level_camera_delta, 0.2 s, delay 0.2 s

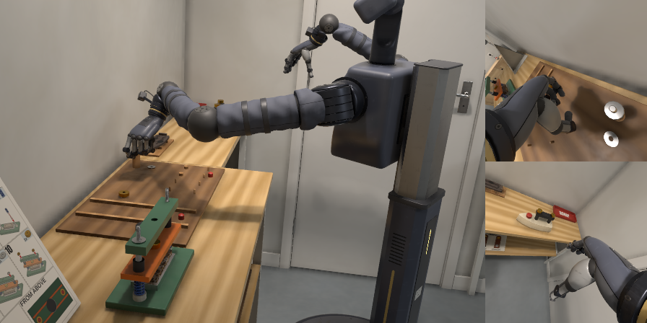R 239 341 2043, 0 100 0, -77 0 63, 96, tips 15 -12 123, 21 106 124, 4 106 125, -13 107 122, -28 104 102. L -287 548 1523, 0 100 0, 61 0 79, 22, tips 17 -21 106, 17 -72 108, 6 -44 74, -9 -40 66, -21 -39 60. Base. Camera 621, 2 33 94, 100 -6 0

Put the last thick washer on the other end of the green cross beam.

R500500500500500500500 L522530580500494500500t500500501i500500500m500500500r500500499l500500500 B500500500
